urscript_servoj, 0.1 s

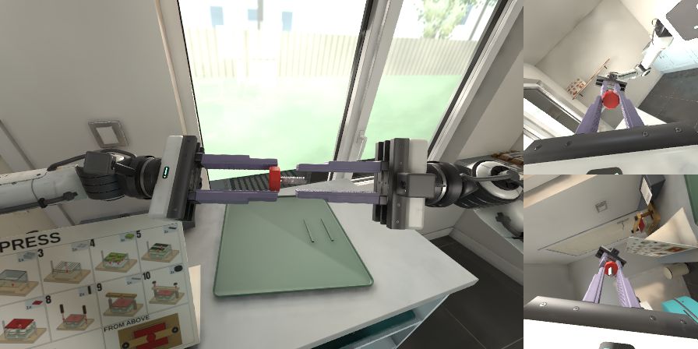R joints 44 53 -28 116 -42 52 67, 401 -55 376, 1 100 1, -48 1 -88, 28. L joints 104 59 -103 117 12 33 -136, 401 -1 376, -1 -100 0, -78 0 -63, 41. Torso joints 393. Base. Camera 161 3 526, 86 3 -51, 3 -100 0
servoj([0.7668, 0.9251, -0.4881, 2.0257, -0.7291, 0.9121, 1.1737]) # right
rq_move(198) # right
servoj([1.8098, 1.0296, -1.7901, 2.0430, 0.2074, 0.5831, -2.3793]) # left
rq_move(174) # left
set_torso([0.393])
set_base([0.000, 0.000, 0.0000])

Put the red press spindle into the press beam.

servoj([0.7220, 0.9690, -0.4280, 2.0003, -0.6666, 0.9722, 1.1284]) # right
servoj([1.8089, 1.0304, -1.7896, 2.0427, 0.2080, 0.5840, -2.3803]) # left
rq_move(196) # left
set_base([0.000, 0.000, 0.0002])
